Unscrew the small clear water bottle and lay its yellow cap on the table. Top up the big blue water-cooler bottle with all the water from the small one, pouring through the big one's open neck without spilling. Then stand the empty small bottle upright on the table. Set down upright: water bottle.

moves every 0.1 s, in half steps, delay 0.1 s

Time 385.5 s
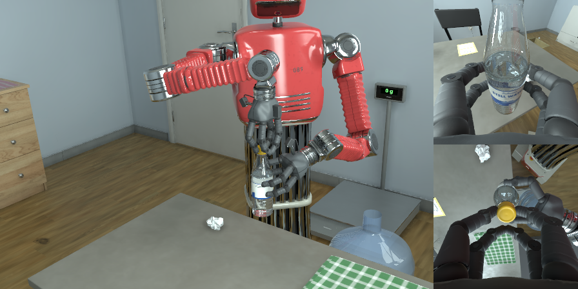C521 R526626556500600500559500581023t518482646i518521646m482503645r482494645e454583592 L523655559412532465463499593048t519533645i518468646m482467646r482534646e621662643

R506494516500398500500 L500496500498508499500
R504494517500396500500 L500496500500508500500
R500494519499396502500 L501496503500510500500
R497494519499400502500 L502496501500510500500
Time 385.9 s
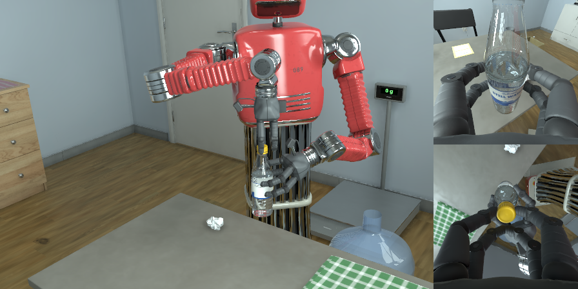C521 R527626559500600500497500600023t518482646i518521646m482503645r482494645e454584592 L523655559410533470468500595047t519532645i518469646m482468646r482534646e622661641

R494494517500398500500 L500496500500508500500
R490494515500398500500e483478508 L500496500500508500500
R489496514500400500500e486472507 L500496500500508500500
R488494511500400500500e486486507 L503494499502508501500
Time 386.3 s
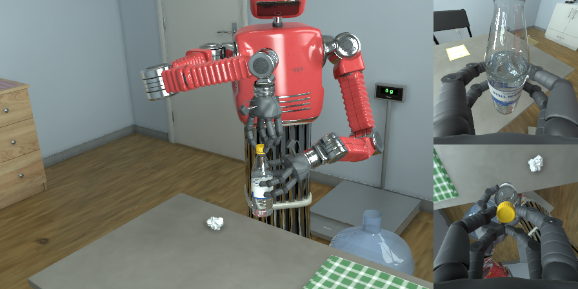C521 R525626562500600500422500562023t518481646i518520646m482503645r482494645e451581593 L523655559408533477475501597047t518532645i518469646m482468646r482534646e622659638

R486494510502400501500 L503496499502508501500
R484496506502398501500 L501496498502508501500
R483496504500398500500 L503496499502508501500
R482494503500398500500 L503496499502508501500
